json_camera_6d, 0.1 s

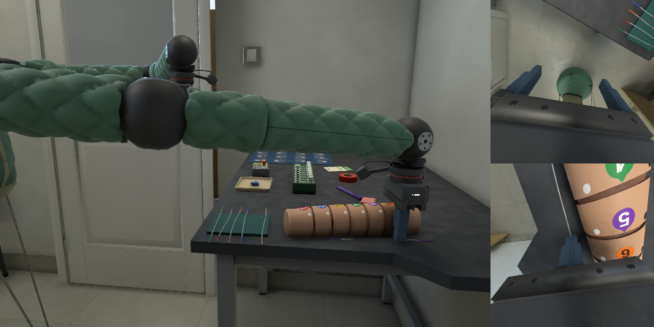R 331 153 784, 0 98 21, 3 -21 98, 0. L -176 -106 1054, 0 98 21, 6 21 -97, 110. Camera 1112, 0 -98 -21
{"right": {"position": [0.331, 0.153, 0.784], "rotation": [-0.999, -0.009, 0.033, 0.035, -0.210, 0.977], "gripper": 0.000}, "left": {"position": [-0.176, -0.106, 1.054], "rotation": [0.998, -0.011, 0.060, 0.061, 0.214, -0.975], "gripper": 0.110}}

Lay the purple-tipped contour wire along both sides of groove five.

{"right": {"position": [0.332, 0.139, 0.773], "rotation": [-0.999, -0.009, 0.034, 0.035, -0.210, 0.977], "gripper": 0.000}, "left": {"position": [-0.176, -0.105, 1.054], "rotation": [0.998, -0.012, 0.060, 0.061, 0.215, -0.975], "gripper": 0.110}}
